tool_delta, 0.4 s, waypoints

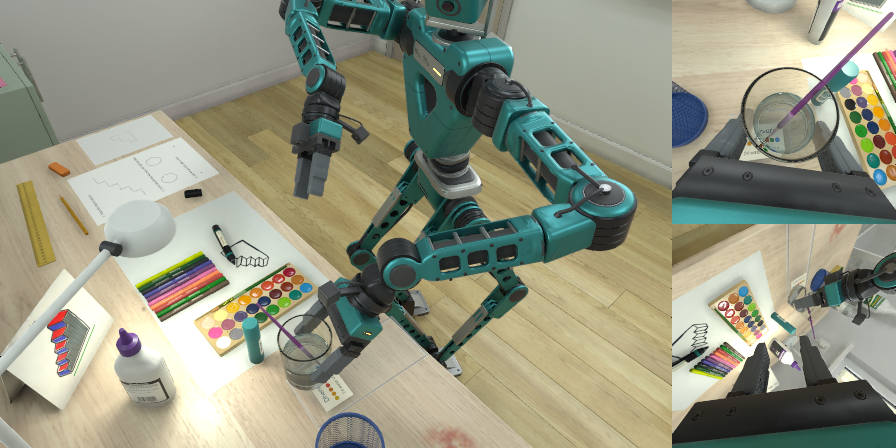R -50 550 688, -15 60 -78, 55 -61 -57, 41. L -38 674 430, -63 75 -23, -34 0 94, 81. Camera 751, 0 68 74, 100 0 0

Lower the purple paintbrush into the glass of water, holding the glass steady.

R500501500499500500500 L548470543509501490486
